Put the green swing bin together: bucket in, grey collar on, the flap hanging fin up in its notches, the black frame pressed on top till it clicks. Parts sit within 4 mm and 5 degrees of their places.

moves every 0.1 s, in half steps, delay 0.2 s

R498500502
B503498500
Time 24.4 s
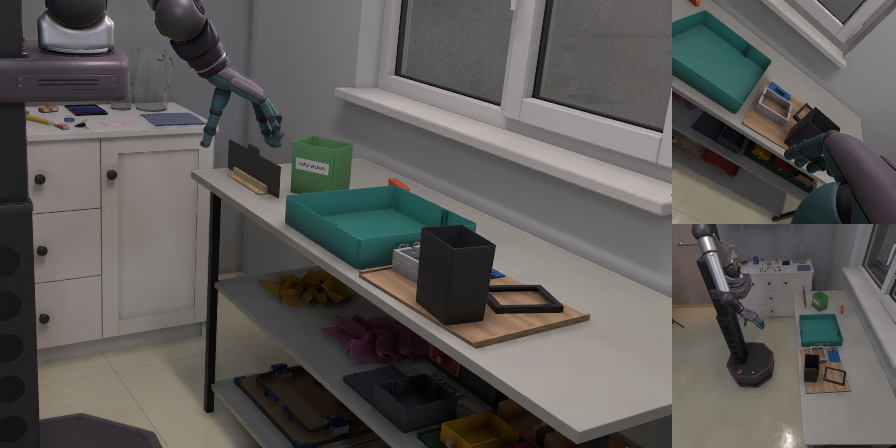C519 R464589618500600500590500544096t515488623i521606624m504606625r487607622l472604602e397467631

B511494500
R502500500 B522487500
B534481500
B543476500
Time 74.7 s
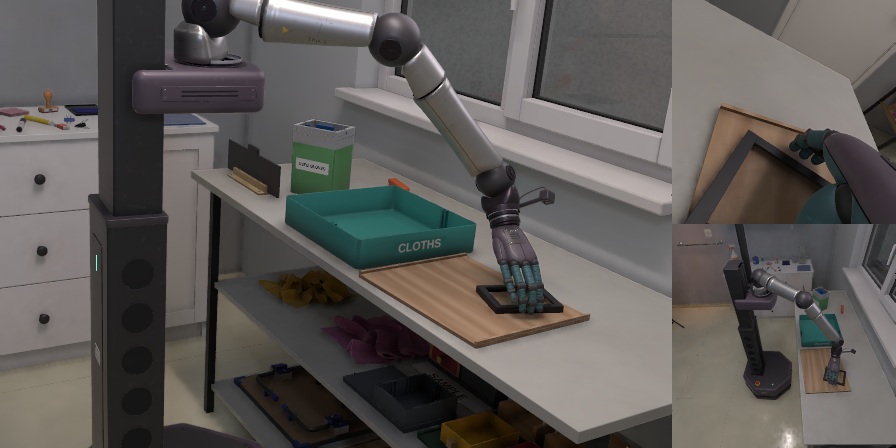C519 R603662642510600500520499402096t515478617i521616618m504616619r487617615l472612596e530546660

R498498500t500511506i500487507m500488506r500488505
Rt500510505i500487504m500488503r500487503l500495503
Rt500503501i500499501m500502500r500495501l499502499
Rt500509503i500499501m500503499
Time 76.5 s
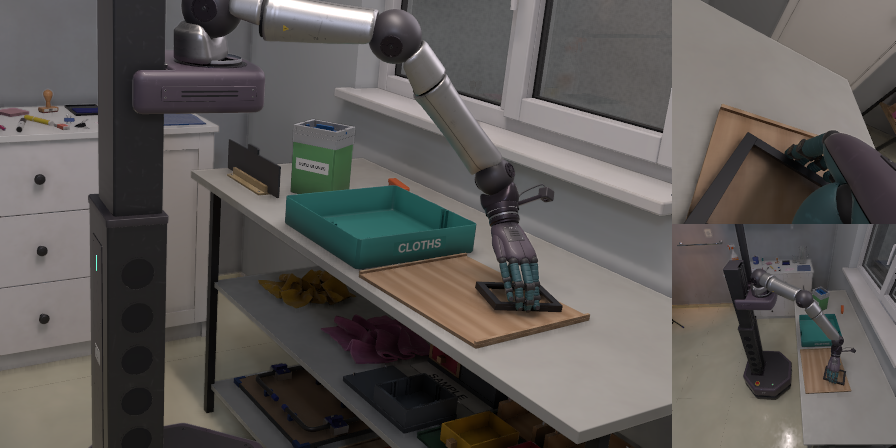C519 R602660643510600500520498402096t515486622i521606624m504606625r487606621l473597606e530543659

R415420557502466502500
R406426568502462502500
R401434573502460502500
R401440579502458502500
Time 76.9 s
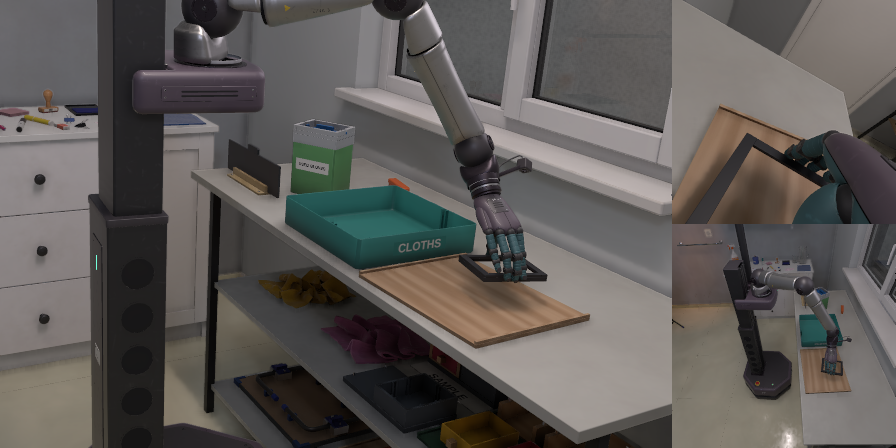C519 R592647649510599502534499406096t514486622i521606624m504606625r488606621l473598606e529522660

R402446584502456504500
R406450590502456504500
R409452594502454502500t500514504i500493502m500498500
R415456599502454502500e470444521
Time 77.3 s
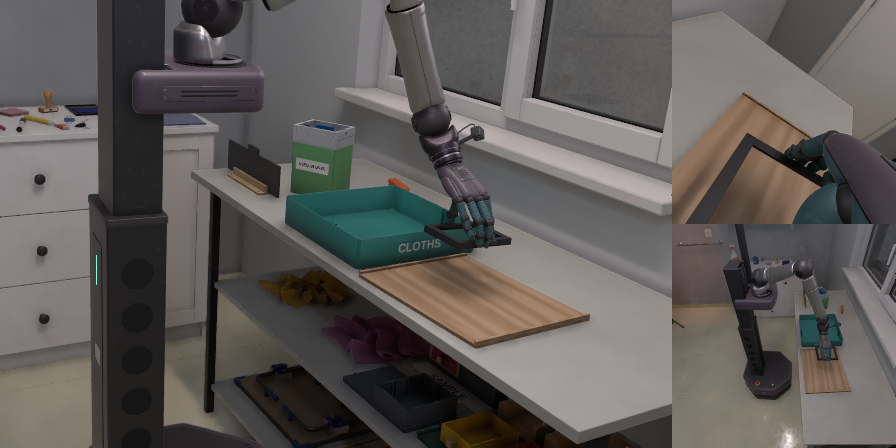C519 R575636663508600505557500418096t514486622i521606624m504606625r488606621l473598606e523503667

R420458603504454502500
R426460606504454502500t501515504i500496501r500497501
R432462606502452502500
R438464609502452502500
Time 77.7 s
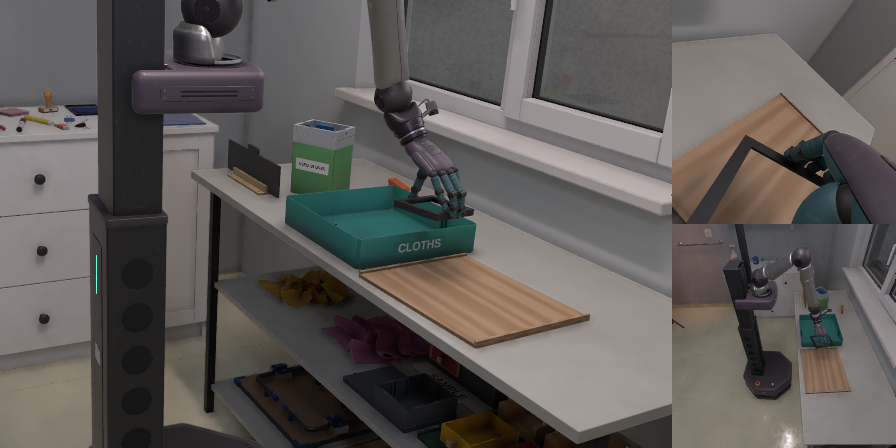C519 R560628680505600508577501436096t514485622i521605624m504606625r488605621l473598606e518493671

R444466611502452502500
R448468614502454502500e479476534
R451470616502452502500
R455472616504452502500
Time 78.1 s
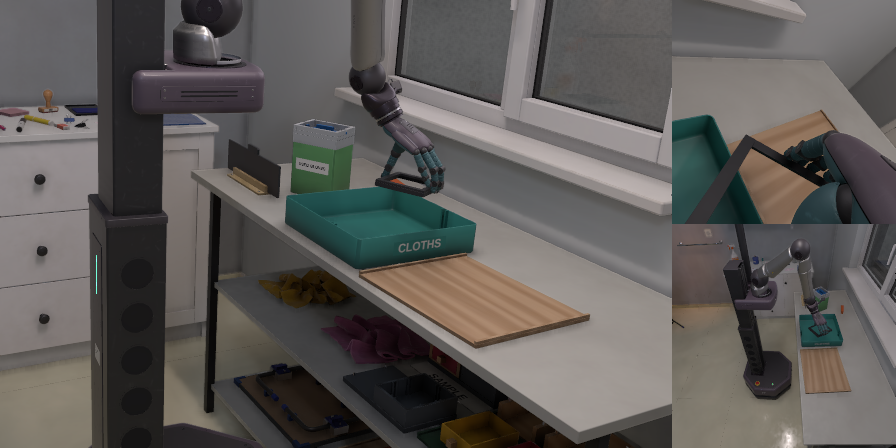C519 R549622699501600509592503461096t515485622i521605624m504606625r488605621l473598606e513486677

R459474617504452502500
R461474619504454502500
R463474619502454500500
R465476621502454500500e482492543
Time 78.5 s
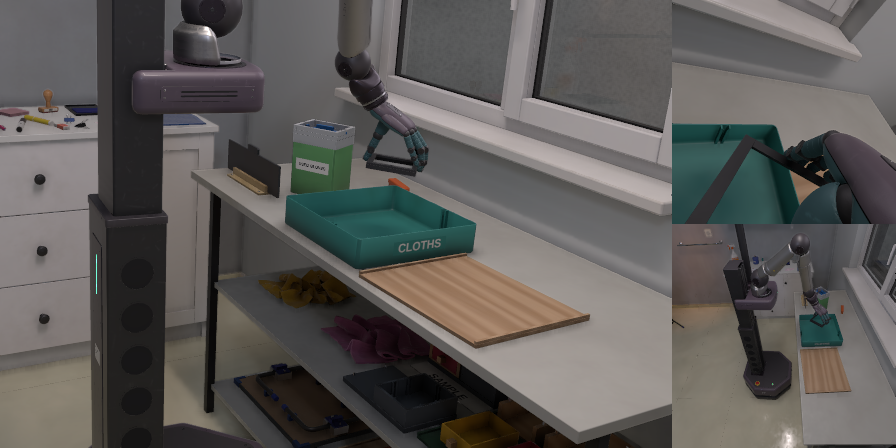C519 R541617720497599510599504489096t515485622i521605624m504606625r488605621l473598606e510482684

R465476623502452500500
R465478623502452502500
R465478625504452502500
R463480625504454502500
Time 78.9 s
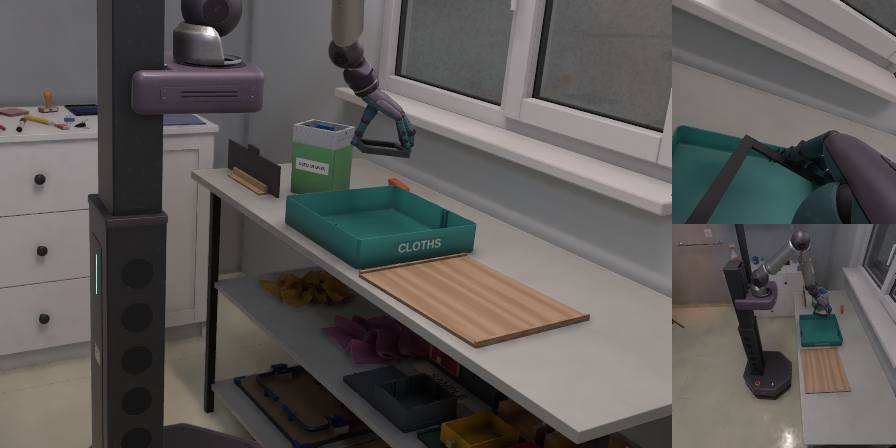C519 R534613742494599510598505517096t515485622i521605624m504606625r488605621l473598605e506481692

R461482627504454502500
R459484627502454502500e476508562
R458484629502454500500e472510568
R456486629502456500500
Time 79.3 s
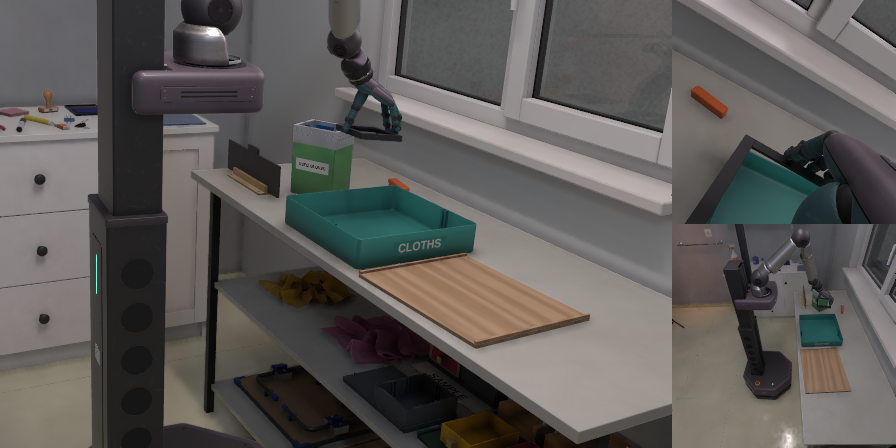C519 R528610764489599509589506545096t515485622i521605624m504606625r488605621l473598605e502480702

R455488626504458500500
R453492618504460502500
R454496610504464500500
R452498608502466500500e383526616
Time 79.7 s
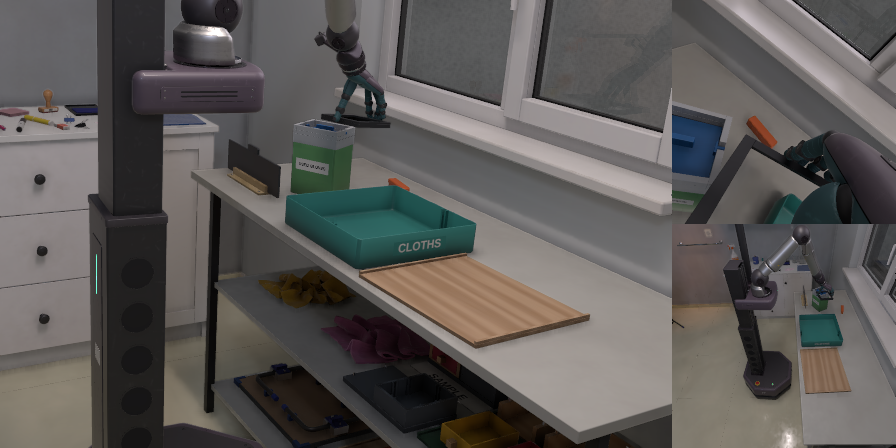C519 R520608787487599506574506567096t515485622i521605624m504606625r488605621l473599605e495482715

R450504608502466500500e394538605
R454512592502470500500e426546582
R464524569502476500500e471546550
R479524538502486500500e498536528
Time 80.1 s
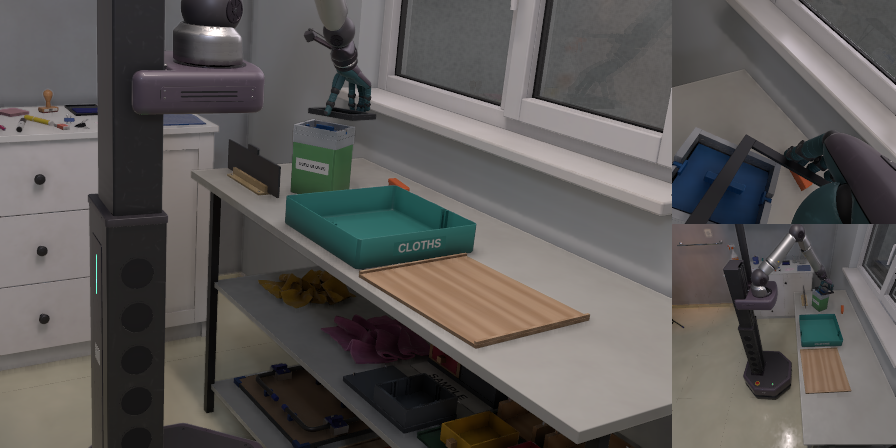C519 R511608806484599504557506582096t515485622i521605624m504606625r488605621l473599605e477486734

R488516517e505520512
Re504508504
hold
Rt500516504i499497501m501499500
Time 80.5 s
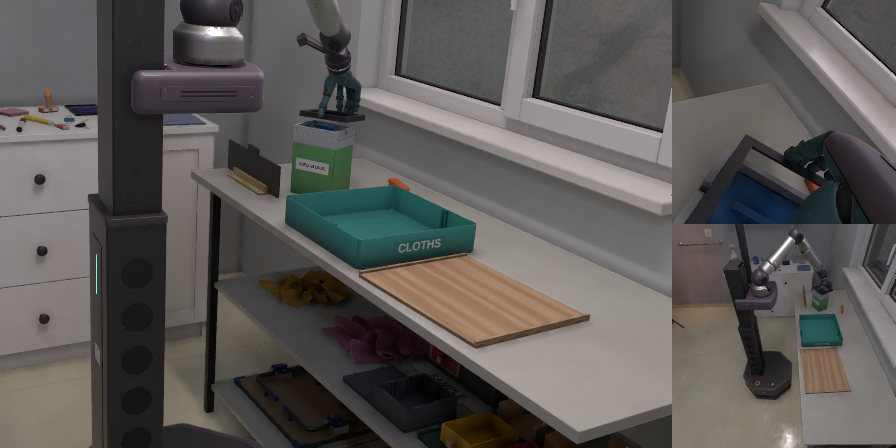C519 R507612816484599503548505588096t515485622i521605624m504606625r488605621l473599605e473492741

hold
hold
R500496496
R503498494
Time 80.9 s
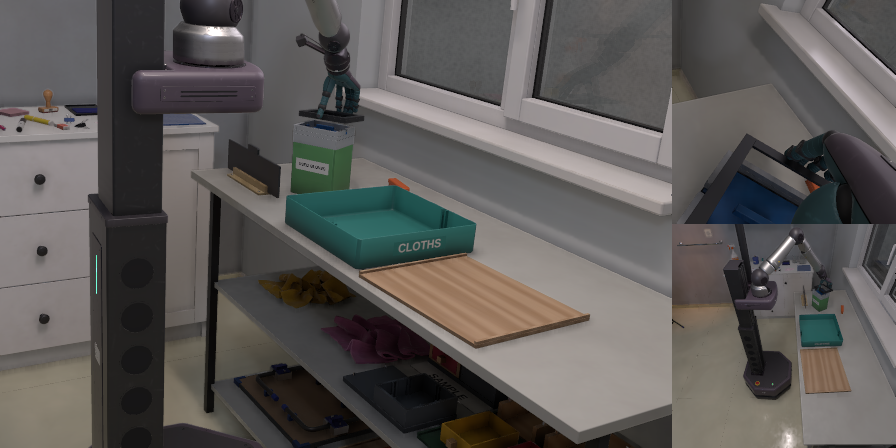C519 R506612816484599503548505588096t515486622i521606624m504606625r487605621l472599605e474492741

R503498492
R501498494
hold
hold
